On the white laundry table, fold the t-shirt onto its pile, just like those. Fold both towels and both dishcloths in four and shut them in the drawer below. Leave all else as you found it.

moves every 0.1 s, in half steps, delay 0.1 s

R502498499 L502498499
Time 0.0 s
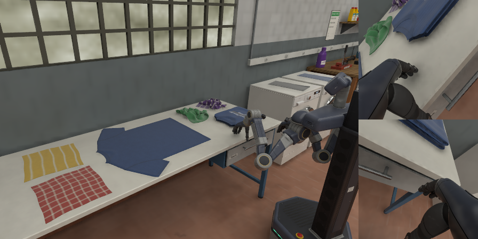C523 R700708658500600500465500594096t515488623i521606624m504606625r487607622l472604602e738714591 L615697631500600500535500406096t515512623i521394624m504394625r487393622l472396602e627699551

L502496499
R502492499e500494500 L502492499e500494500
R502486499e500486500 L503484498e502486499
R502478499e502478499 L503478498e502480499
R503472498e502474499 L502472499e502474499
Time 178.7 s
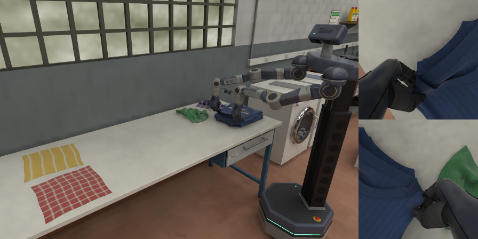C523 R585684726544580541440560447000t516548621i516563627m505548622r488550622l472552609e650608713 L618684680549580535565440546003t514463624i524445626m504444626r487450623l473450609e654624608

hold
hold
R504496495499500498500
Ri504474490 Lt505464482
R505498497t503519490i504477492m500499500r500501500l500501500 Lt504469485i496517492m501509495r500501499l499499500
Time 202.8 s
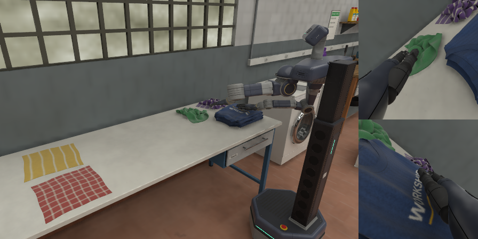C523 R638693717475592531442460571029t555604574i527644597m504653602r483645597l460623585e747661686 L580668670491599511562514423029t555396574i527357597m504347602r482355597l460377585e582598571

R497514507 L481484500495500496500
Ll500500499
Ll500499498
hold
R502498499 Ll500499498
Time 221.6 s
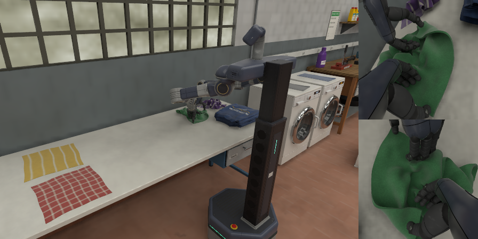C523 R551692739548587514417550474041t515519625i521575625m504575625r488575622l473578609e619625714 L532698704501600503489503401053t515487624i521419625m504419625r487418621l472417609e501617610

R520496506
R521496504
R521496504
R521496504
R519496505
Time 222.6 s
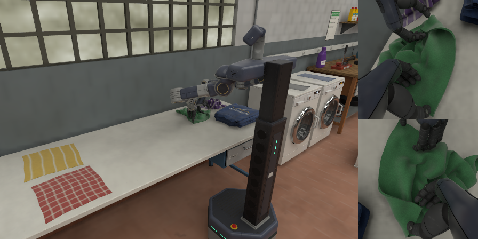C523 R559691741548587514417550474041t515519625i521575625m504575625r488575622l473578609e627625718 L532698704500600503489503401052t515487625i521419625m504419625r487418621l472417609e501617610

R496502500502508496500
R488504500501514495500
R486504499501518495500 L501504497m499499500
R488504500501518495500 Lt500500499
R502504499
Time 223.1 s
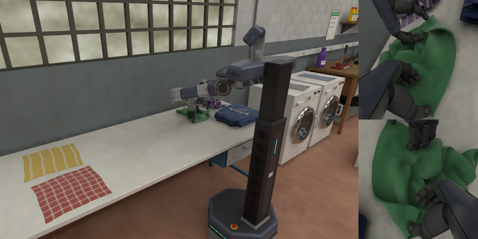C523 R556692741553585509417553484041t515519625i521575625m504575625r488575622l473578609e623624716 L532698704500600503489503401052t515487625i521419625m504420625r487418621l472417609e501617610

R513502499
R522500501
R522498501
R519498500
R519498500
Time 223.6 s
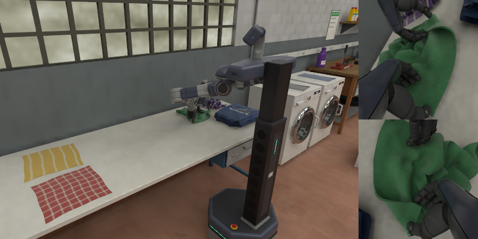C523 R560693741553584508417554487041t515519625i521575625m504575625r488575622l473578609e625625717 L532698704500600503489503401053t515487624i521419625m504420625r487418621l472417609e501617610

R521500499
R519498500 Lm501500500
R514494501 Lt500500501
R509490499
R506488499
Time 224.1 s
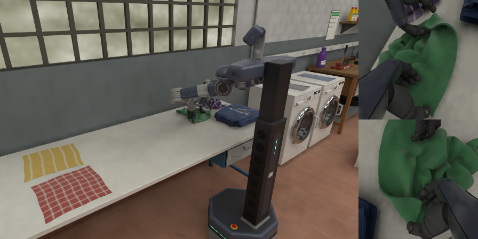C523 R564692742553584508417554487041t515519625i521575625m504575625r488575622l473578609e630626718 L532698704500600503489503401053t515487624i521419625m505420625r487418621l472417609e501617610

R504488500
hold
R502496499 Lm499500500
hold
hold
R504498495
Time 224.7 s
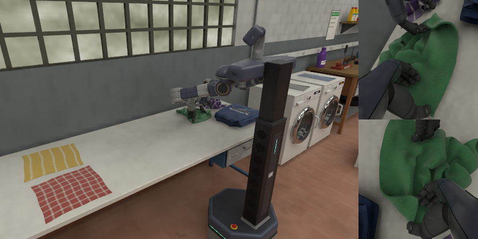C523 R565690742553584508417554487041t515519625i521575625m504575625r488575622l473578609e631626719 L532698704500600503489503401052t515487625i521419625m504420625r487418621l472417609e501617610

R508498493 Lt500499499
R509498492
R508496493
R508496493
R508498493t500501500r500498500l500497500 Lt500497500i500503500m500502500r500503500l500502500
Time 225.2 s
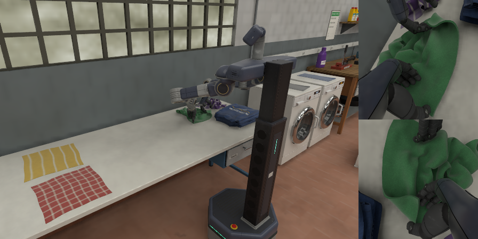C523 R566690741553584508417554487041t515519625i521575625m504575625r488575622l473578609e633627719 L532698704500600503489503401052t515487624i521419625m504420625r487418621l472417609e501617610

Rt500505499i500498500m500498500r500494500l500494500 L502502499t500492500i500504500r500506500l500505500
Rt500503500i500497500m500497500r500497500l500498500 Lt501484498i500508499m500504499l500505500
R499500498t500505500i500498500m500498500r500496500l500496500 Lt502473495i500514498m500507499r500505500l500504500
Rt501511498i500494499m500497499r500497500l500497500 L502502499t503469491i500517497m500510498r500505500l500504500
R499500498t500501500i500499500m500499500 Lt502479494i500513498m500510499r500506500l500506500
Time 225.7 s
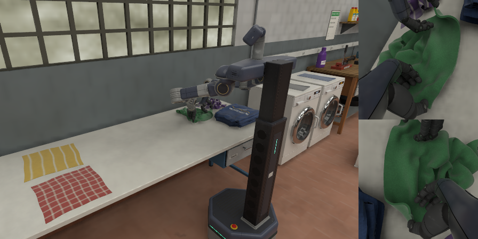C523 R567690740554584508417554487035t515523624i521573625m504572625r488571622l472574609e634627719 L532698704500600503489503401030t516471622i521428624m504424624r487424621l472423609e501617610

Rt500507498i500495499m500496499r500497500l500496500 Lt500494499m500507500r500508500l500508500
R501500497t499498501i500499500m500498500r500499500l500499500 L504498500t499504503i500503500r500508500l500508500
R499500498t500502500m500499500r500498500l500498500 Lt499505503i500502500m500503501r500506500l500506500
R499500498t501512497i500494499m500497499l500498500 L502500499t499508503i500500501m500501501r500502500l500502500
R499500498t500502501i500497501m500496501r500497500l500497500 L500500500t499510503i500498501m500500501r500499500l501499500
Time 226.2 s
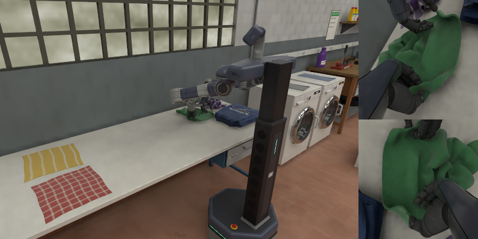C523 R567690740554584508417554487026t515528624i521569625m504569625r488567622l472569609e634627719 L532698704500600503489503401007t517458620i521438624m504435624r487435621l472433609e501617610

Ri500498501m500496501 Lt499512503i500496501m500499501r500498500l501498500
R499500498t499496502i500498501m500496501r500497500l500497500 L502500499t499507502i500496501r500501500l500501500
R499502498t500501500i500498500m500499500r500496500l500495500 Lt500499500i500500501r500504500l500504500
Rt501510498i500494499m500497499r500495500l500495500 L502502499t501490498i500505499m500502499
R499500498t500502499i500498499m500499499r500495500l500496500 Lt502480493i500510497m500505498
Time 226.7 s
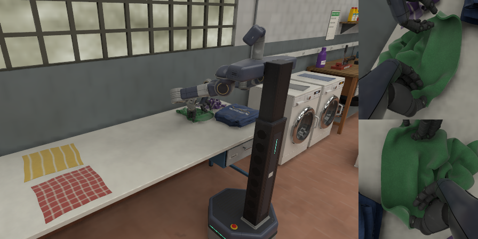C523 R566691740553584508417554487017t515531624i521564625m504564626r488563622l472564609e633627719 L532698705500600503489503401019t515469623i521435625m504435625r487436621l472434609e501617610

R499500498t501508498i500495499m500496499l500497500 L503502501t503472488i500515495m501508497r500502500l500502500
Rt499499501i500499500m500497500r500499500l500499500 Lt503477489i500513495m501507498
R501500497t499500501i500498501m500496501r500499500l501498500 L502498499r500502500l500502500
R500500496t499499502i500498501m500496501 Lt502478489i499514495m500506498r500502500l500502500
R498500497t500503500i500496500m500495500r500495500l500495500 L502500499m500507498r500502500l500502500
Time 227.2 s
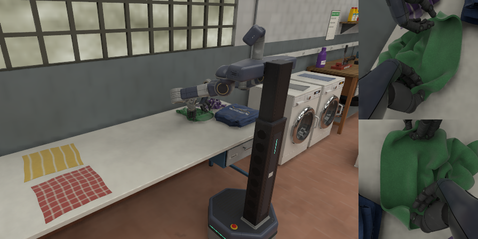C523 R565691740553584508417554487008t515537624i521560625m504560625r488558622l472560609e632627718 L532698705500600503489503401002t517457621i522440624m505439624r487440621l472438609e501617611

R499500498t500505500i500495500m500494500r500494500l500494500 Lt502478489i498515495r500502500
R499500498t500505500i500495500m500495500r500494499l500494500 Lt502477488i499516494m500508497r500502500l500502500
Rt500504500i500495500m500495500r500494499l500494500 L500500500
Rt500505500i500494500m500494500r500495500 Li499517494
Rt500505500i500494499m500495500 L502500499r500501500l500501500
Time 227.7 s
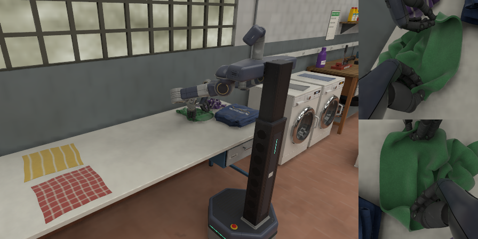C523 R565691740553584508417554487000t515541625i521553626m504552626r488550621l472552610e632627718 L532698705501600503489503401001t517456621i522440624m504440624r487443621l472441609e502617611

Rt500506499i500494498 Lt502476488
Rt502516494i499491497m500495497 Lm500508498
Rt503531487i498483493m501491495 Lr500501500
Rt505539480i497478489m501488493 Lt503475487i500518493m501508497l500501500
Lm501508496r500502500
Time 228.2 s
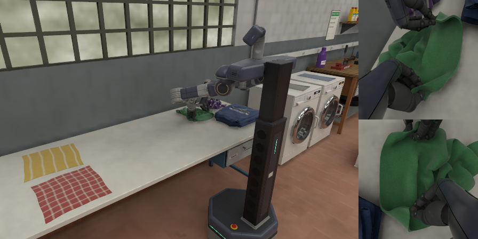C523 R565691740553584508417554487000t514544625i521551626m505548626r488547622l472549610e632627718 L532698705501600503489503401001t516457622i520440625m503441625r487444621l472442609e502617611

Ll500501500
hold
Ri497480491
R502490499499502503500t505529485i497481491m501491494r500501500l500501500e503492505 L501498497
R504478500500504507500t503515493i498488495m501495497r500502500l500503500 L497494495
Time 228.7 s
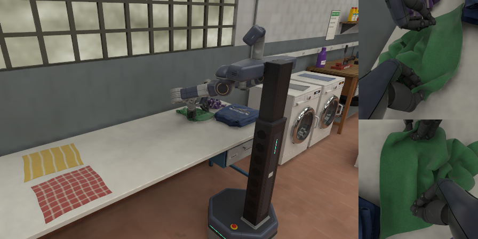C523 R565691740553584508417554487000t514548624i522552626m504548626r488547622l472549610e632627718 L532698705500600503489503401001t516456622i520440625m504441624r487446621l472443609e502617611

R504470500500504512500t501495500i500502500m500506499r500509500l500506500 L496492493
R503468498498502513500t500488500i500503499m499506501r499509501l500508500 L496490493i500519493m501508497
R503468498497502511500i500505500m499508501r500507500 L496488493
R503468498497504511500t500491500i500507500m500506500r500505500 L496488493l500501500
R500476493498504513500t500493500i500507500m500507499r500506499l500506500 L491492489t503474486m500509496e495486496
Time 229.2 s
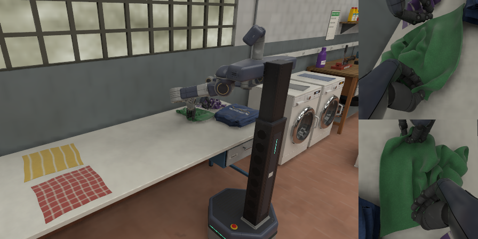C523 R565684740545589506412546488001t514538624i522555626m503555626r487556622l472557609e638626720 L530696704500600503489503401001t517457622i521440625m505441625r487446621l472443609e501616609

R495490484499506514500t501496500m500504499r500504500l500504500 L480496482
R494498478499508514500t501494501i499506500m500507500r500507500l500507500 L474498476
R493498476499508514500t501498500i499502500m501503500r500503500l500504500 L473498474
R493498476500506516500t500494500i500505500m501506500r500506500l500508500 L473498474
R494498478500506516500t500498500i500501500m500502500r500502500l500502500 L473500474
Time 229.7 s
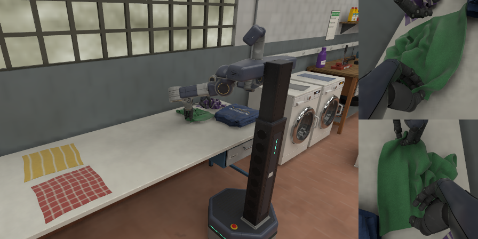C523 R563681736533594503406534494019t515530624i521564626m504564625r488564622l472565610e645630719 L525695700500600503489503401001t517457622i521440625m504442625r487446621l472444609e498613604

R494500478499508514500t500494500i500506500m500506500r500506500l501506500 L474500476e494490483
R493500476499508514500t500499500i500502500m500501500r500501500l501501500e518514491 L474498476
R493498476499506514500t500494500i500506500m500506500r500506500l500506500 L474498476
R493498476499506514500t500499500i500501500m500501500r500501500l500501500 L474500476
R493500476502508515500t500493500i500506500m500506500r500506500l500507500 L473500474
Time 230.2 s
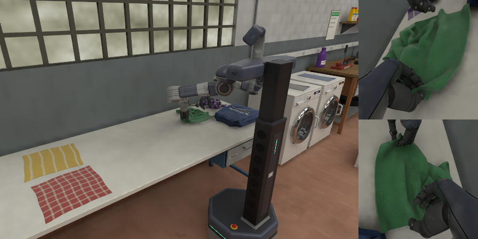C523 R560681730519598501402519500029t515525624i521570626m504569625r487570622l473571610e651635716 L517695693500600503489503401001t517457622i521440625m504442625r487446621l472444609e497610597

R493500476500508516500t500498500i500501500m500501500r500501500l500501500 L473498474
R494498478499508514500t500493500i500506500m500507500r500506500l500507499 L474498476
R494498478499506514500t500499500i500501500m500502500r500501500l500501499 L474500476
R494500475500506516500t500493500i500506500m500506500r500507500l500507500 L474500476e500506481
R494500475500508516500m500504500 L474498476e500504481
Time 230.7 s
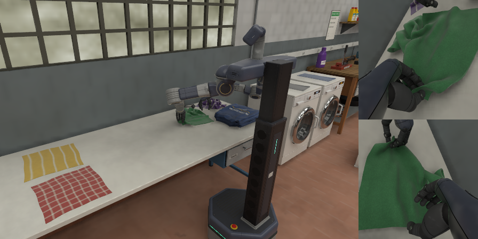C523 R557681724505600500400505507042t515518624i521576626m504576625r487576622l472578609e656642711 L509695687500600503489503401001t517457622i521440625m504442625r487446621l472444609e496611589

R495498484499506510500 L481498484
R498498492 L493498492
R501500497501500502500
hold
hold
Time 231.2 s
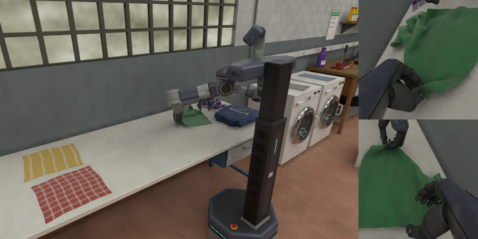C523 R555681720497600500401497511051t515513624i521580626m504580625r487581622l472583609e658646708 L504695683501600503489503401001t517457622i521440625m504442625r487446621l472444609e496612586

R507508477500508500500
R511518456500516500500
R510522447500520500500
R511522449500520500500e505528466
R512522451500518500500
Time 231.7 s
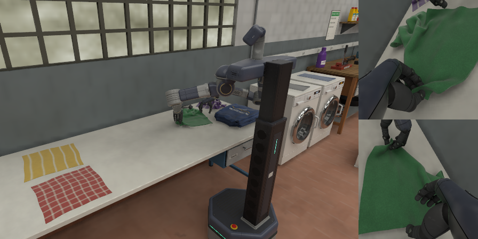C523 R557685713497600501402497521051t515513624i521580626m504580625r487581622l472583609e660652702 L505695683500600503489503401001t517457622i521440625m504442625r487446621l472444609e496612586

R512522451500518500500
R511522449500520500500
R510520452499518498500
R507516470499510498500
R505516490
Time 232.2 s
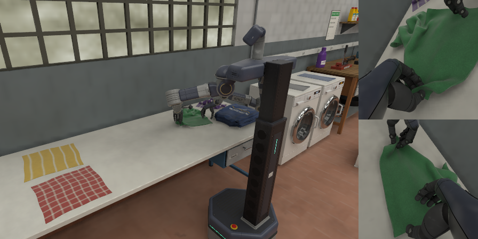C523 R559691699497600501408497538051t515513624i521580626m504580625r487581622l472583610e661660689 L505695683500600503489503401001t517457622i521440625m504442625r487446621l472444609e496612586

R503516498
R502516499
R502514499
R503514501
R503514501
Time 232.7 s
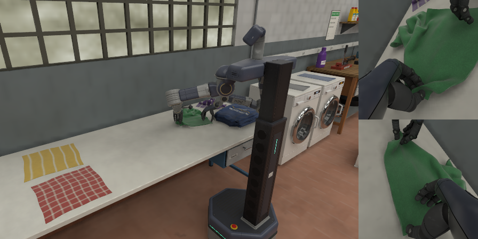C523 R560695698498600501408498539051t515513624i521580626m504580625r487581622l472583610e662662686 L505695683501600503489503401001t517457622i521440625m504442625r487446621l472444609e496612586

R502514499501500502500
hold
hold
Rt501500500
Rt501504500i500498500m500499500r500493500l500493500
Rt501509500i500496500m500498500
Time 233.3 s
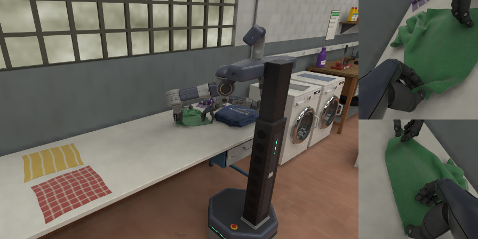C523 R560698698497600501408497539052t514513624i521580626m504580625r487581622l472583610e663662684 L505695683500600503489503401001t517457622i521440625m504442625r487446621l472444609e496612586

R500502500t501513499i500494499m500497499
Rt501513499i500493499m500496500r500497500l500498500
Rt501513498i500492499m500495500r500497500l500497500
Rt501507499m500495500r500496500l500496500
Ri500495499m500495499r500495500l500495500
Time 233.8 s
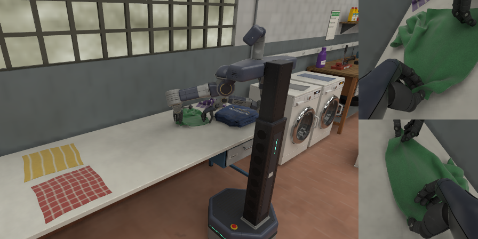C523 R560698698497600501408497539031t516528623i521572625m504576625r487573622l472575610e662662685 L505695683501600503489503401001t517457622i521440625m504442625r487446621l472444609e496612586

Rt500500501i500497500m500496500r500495500l500495500
hold
R500500500t500499500m500498500r500497500l500497500
Rt500504499i500496499m500496499r500497500l500497500
Rt500503499
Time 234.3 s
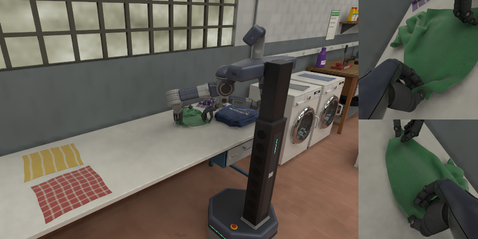C523 R559698698497600501408497539024t516531623i521568625m504571625r487566622l472569610e662662685 L505695683501600503489503401001t517457622i521440625m504442625r487446621l472444609e496612586

Rt500505499i500496500m500497500
Rt501510497i500494499m500495499r500499500l501499500
R500500500t501516495i499490498m500493499r500499500l501498500
Rt502519492i499488496m500492498r500498500l500497500
Rt501513495m500494499r500497500l500497500
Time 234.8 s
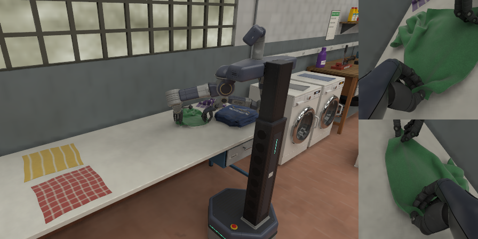C523 R559698698497600501408497539006t517542620i521560624m504565624r487564622l473566610e662662685 L505695683501600503489503401001t517457622i521440625m504442625r487446621l472444609e496612586

Rt501508497i500493498r500497500l500497500
Rt501510496i500491498m500496499r500497500
Rl500498500
Rt502517492i500487495m500494498r500498500l500498500
R500500500r500498500l500498500
Rt502520490i499485494m500493498r500498500l500498500
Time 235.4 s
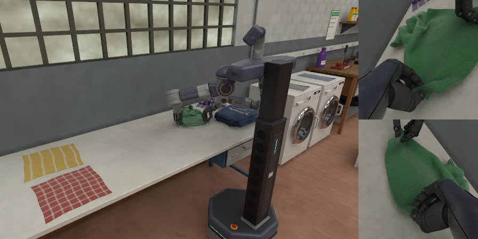C523 R559698698497600501408497539001t517544620i521560624m504560623r487559622l472561610e662662685 L505695683501600503489503401001t517457622i521440625m504442625r487446621l472444609e496612586

Rt502520489i499484494
R503500501t502521489r500499500l500499500
Ri499483494m501494498r500499500l500499500
Rr500498500l500498500
Rt502522489i498482494m500493498
Ri498482493
Rt502523488i498481493r500499500l500499500
Rt502524487m501493497r500498500l500498500
Ri499480492
Rm501492497
Rr500499500
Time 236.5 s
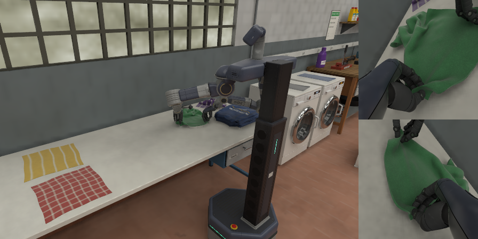C523 R559698698497600501408497539000t517545621i521560625m504557624r488554622l472555610e662662685 L505695683501600503489503401001t517457622i521440625m504442625r487446621l472444609e496612586

R502502499
Rt502525487i498480492l500499500
hold
R502500499 L502498499500502500500
R501492502499506498500i498479492r500499500e493496511 L502494499498506501500
R502484503499510498500 L501488497498512501500
R501478502499512498500m500492496 L503484498498514501500
R499478503499512498500t504526486l500499500 L505484497498514501500t502473486
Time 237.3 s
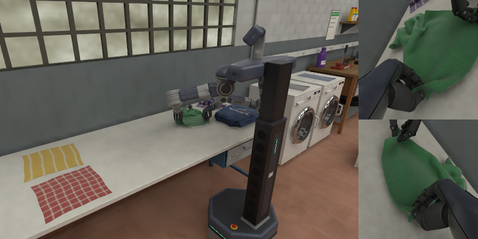C523 R558696699498600501410498543000t516545622i519560626m504556624r487552622l472554610e661662687 L505694683500600502484502401001t517457622i521440625m504442625r487446621l472444609e496613585

R499478503499510498500 L503484498498516501500
R499476503500510500500t504526486i502478491m501492497r500499500 L503484498498514501500
R499478503500512500500 L505484497498514501500i499519492r500501500
R500476504499510498500 L505480497500514500500i499520492
R500464507501502497500t502526486i491483493m500491496r500499500l501499500 L503468498499506498500e496480500
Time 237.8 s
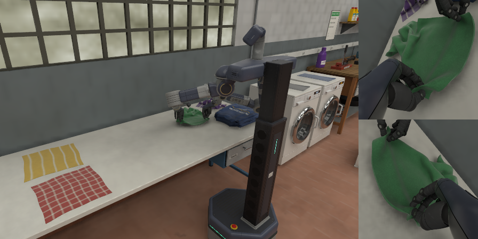C523 R558690700499600500415499553000t517545622i529555625m504556625r488551622l472553610e657661688 L505690683500600501471500404001t517456622i521440625m504442625r487446621l472444609e497613585

R497452511500494500500t502526486 L503452498499496498500
R497446514500490500500 L506446499500494500500m500509496
R497444514500488500500t505525486i497480491 L504444500500492500500l500501500
R497444514500488500500r500499500l500499500 L503444498500492500500
R498446515500488500500m502490496e487468541 L503444498500492500500e496456498
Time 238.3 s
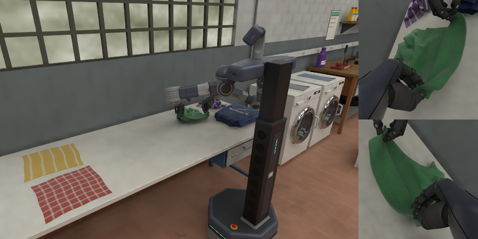C523 R557678703500600500413500549000t514547621i522556626m503556625r488550622l473552610e652656697 L506678682500600500472500404000t518457622i523440625m503442625r487446621l472444609e495605583

R498446515500488500500e487466541 L503446498500494500500
R497444514500490500500e485468537 L504446500500494500500
R497444514500490500500t504526486e485468533 L503444498500492500500
R498444515500490500500e485466530 L505444497498492501500
R501442513498488501500m500489495e488466531 L511442498500494500500
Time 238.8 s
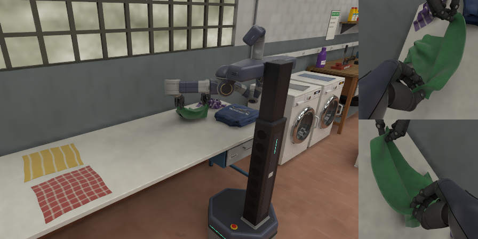C523 R555663708500600500408500539000t515547621i525556626m504556626r488549622l473551610e649648707 L506663682500600501479501402000t518457622i523440625m503442625r487446622l472445609e495594581

R507440515498488501500 L514438501500494500500
R509436515500490500500 L517436501500492500500
R509436515500490500500 L519436500500492500500
R507436515500490500500 L519436500500492500500e503478498
R507436515500490500500 L519436500500494500500e501494502
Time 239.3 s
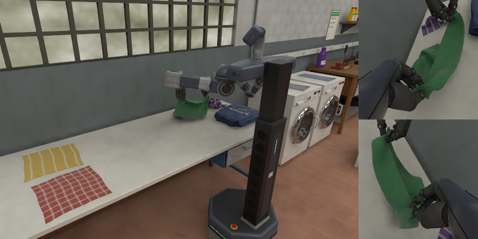C523 R556646712500600500404500529000t515547622i525556626m503556626r488549622l473551610e646638715 L509646682500600500486500401001t518457622i523440625m503442625r487446622l472445609e496582580

R507436515500488500500 L516436500500494500500e498510501
R507438515500488500500 L516436500500492500500e497516507
R508436514500490500500 L516436500500492500500e497516514
R508440514500490500500 L516440500500494500500e498504513
R507464508 L512464500
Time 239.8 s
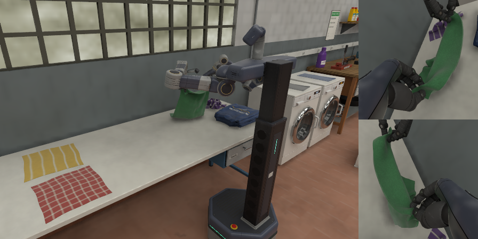C523 R558628716500600500402500519000t515548622i525556626m503555626r488549622l473551610e643626721 L514628683500600501493501400001t518457622i523440625m503442625r487446622l472445609e496584580

R504488502
R502498499
hold
hold
hold
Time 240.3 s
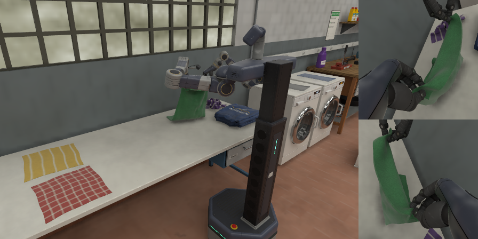C523 R558624717500600500401500516000t515548622i525556626m503555626r488549622l473551610e642623722 L515624683500600501494501400001t518457622i523440625m503442625r487446621l472445609e496583581

L503498498
hold
hold
hold
hold
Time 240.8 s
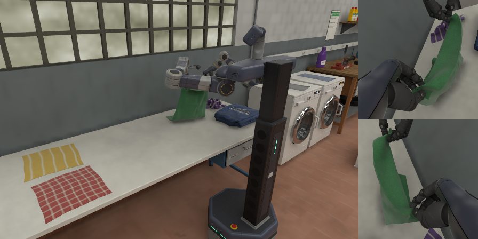C523 R558624717500600500401500516000t515548622i525556626m503555626r488549622l473551610e642623722 L515624683500600501494501400001t518457622i523440625m503442625r487446621l472445609e496583581

hold
hold
hold
hold
hold
